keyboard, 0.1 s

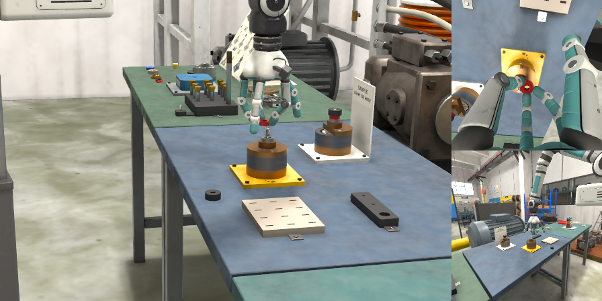R 92 399 1572, 0 100 -1, -83 1 56, 21, tips 0 -18 146, 91 -30 145, 12 15 146, -11 15 146, -89 -29 145. Base. Camera 542, 1 29 96, 100 -2 0

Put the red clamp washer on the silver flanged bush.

> d2 f1 w8 x15
